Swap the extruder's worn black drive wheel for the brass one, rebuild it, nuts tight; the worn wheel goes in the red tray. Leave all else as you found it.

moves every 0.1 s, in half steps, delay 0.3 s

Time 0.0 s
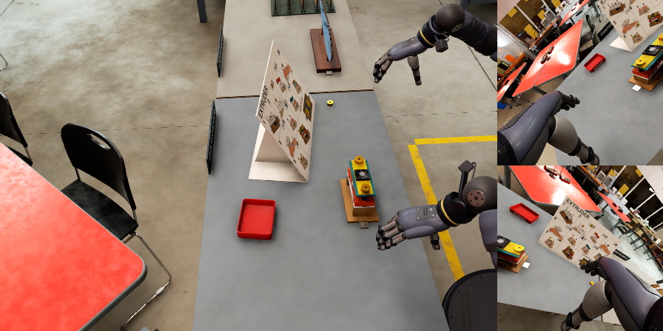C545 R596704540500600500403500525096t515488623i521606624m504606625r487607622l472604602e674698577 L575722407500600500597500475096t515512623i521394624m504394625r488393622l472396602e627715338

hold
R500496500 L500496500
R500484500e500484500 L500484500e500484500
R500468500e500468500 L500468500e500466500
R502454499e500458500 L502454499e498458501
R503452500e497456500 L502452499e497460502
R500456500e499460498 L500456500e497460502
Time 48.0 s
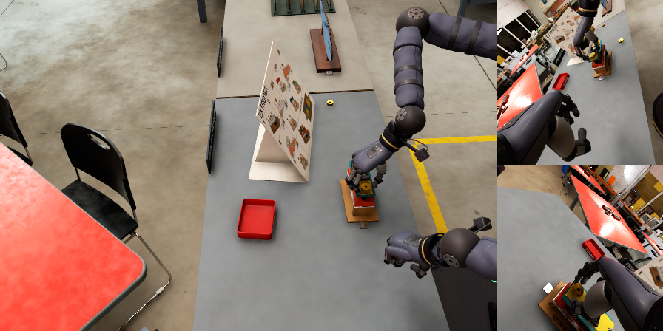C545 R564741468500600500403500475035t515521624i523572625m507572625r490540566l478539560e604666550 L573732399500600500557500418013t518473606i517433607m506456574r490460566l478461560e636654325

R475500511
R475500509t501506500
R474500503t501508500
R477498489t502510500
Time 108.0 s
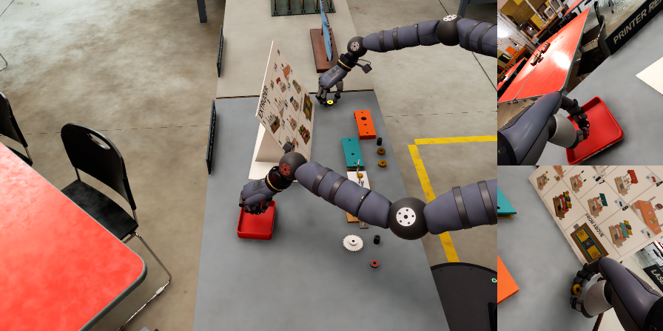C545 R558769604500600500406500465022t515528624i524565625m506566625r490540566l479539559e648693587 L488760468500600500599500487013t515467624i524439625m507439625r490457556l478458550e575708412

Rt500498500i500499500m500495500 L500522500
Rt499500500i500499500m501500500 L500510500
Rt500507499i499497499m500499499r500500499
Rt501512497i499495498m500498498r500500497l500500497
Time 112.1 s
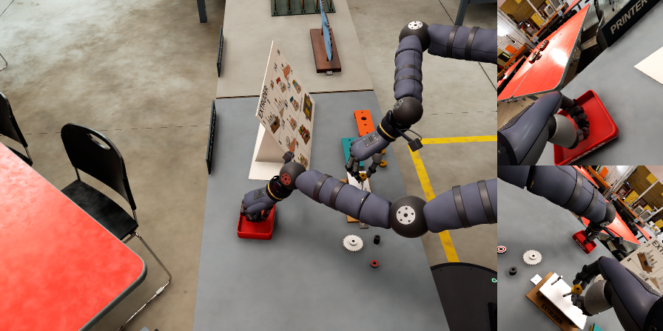C545 R564741479500600500401500483013t515532624i524560625m505559625r490542556l478542551e611683561 L488768468500600500599500488013t515468624i523440625m506440625r490457556l478458550e576710415

R500510502
R500512500
R500512500
R500510500
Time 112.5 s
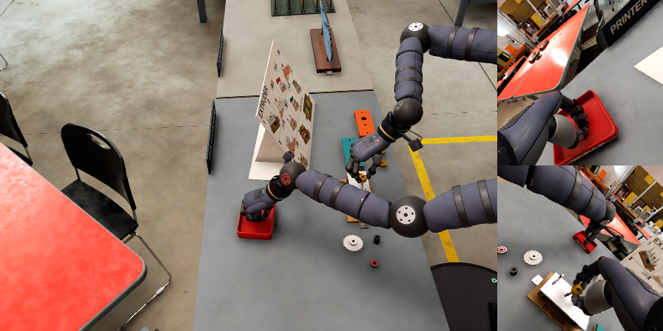C545 R564743480499600497401498483013t514531624i523559625m505559625r490543556l478542551e612685563 L488768468500600500599500488013t515468624i523440625m506440625r490457556l478458550e576710415

R500510500
R500510500e498498496
R500512500
R500510500
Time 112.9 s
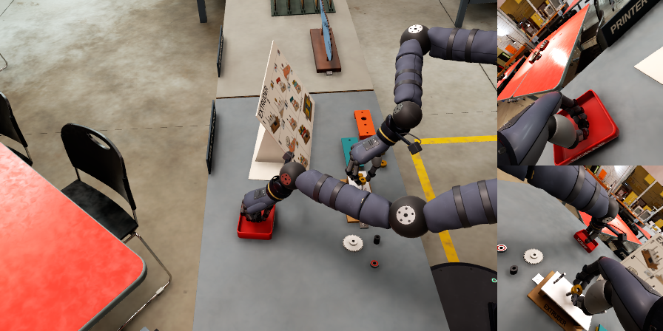C545 R564745479499600497401498483013t514532624i523559625m505559625r490543556l478542551e613686563 L488768468500600500599500488013t514468624i523440625m506440625r490457556l478458550e576710415

R500510500
R500510500
R500512500
R500512500
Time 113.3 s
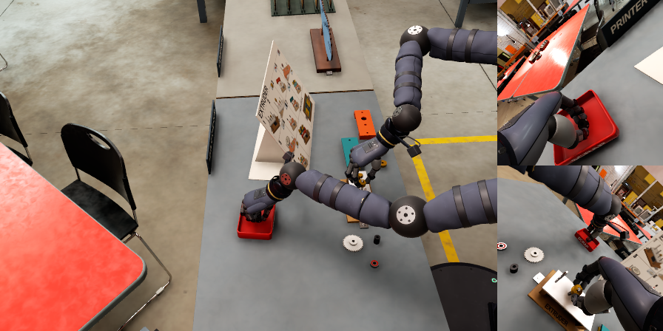C545 R564748479499600497401498483013t514532624i523559625m505559625r490543556l478542551e612687562 L488768468500600500599500488013t514468624i523440625m506440625r490457556l478458550e576710416

R500510500t502512496m501496499
R500510500
R500510500
R500510500
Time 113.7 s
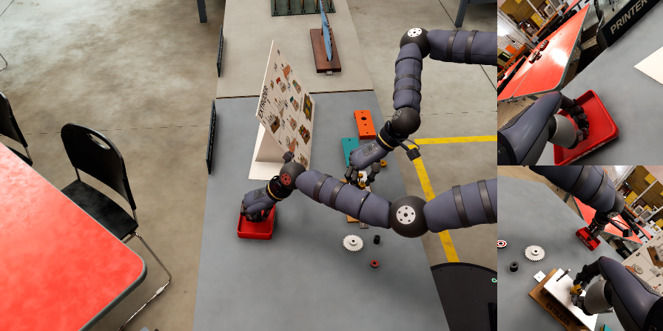C545 R564750479499600497401498483013t514532624i523559625m505559625r490543556l478542551e613689562 L488768468500600500599500488013t514468624i523440625m506440625r490457556l478458550e576710416

R500510500
R500510500
R500510500
R500510500
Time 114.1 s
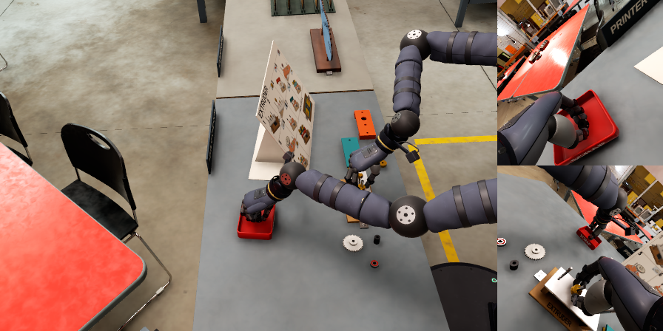C545 R564753479499600497401498483013t515531624i523560625m506560625r490543556l478542551e613690562 L488768468500600500599500488013t514468624i523440625m506440625r490457556l478458550e576710416

R500508500
hold
hold
Rt502509497i499494498m500497498 Lt501489497i499505498m500504498
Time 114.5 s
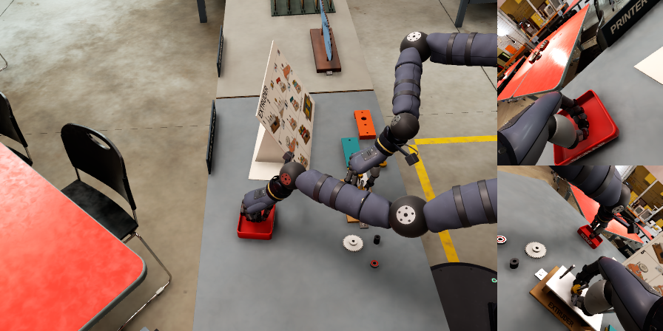C545 R564755479499600497401498483013t515531624i523560625m506560625r490543556l478542551e613691562 L488768468500600500599500488013t514468624i523440625m506440625r490457556l478458550e576710416

Rt501503499i500498499m500499499 Lt500496499i500502499m500502499
Rt500499500i500501500m500501500 L500498500t500501500i500499500m500499500
R502494500t500498500i500502500m500502500 L500494500t500502500i500498500m500498500
R502476500t500497500i499503500m500504500 L500474500t500503500i500497500m500497500
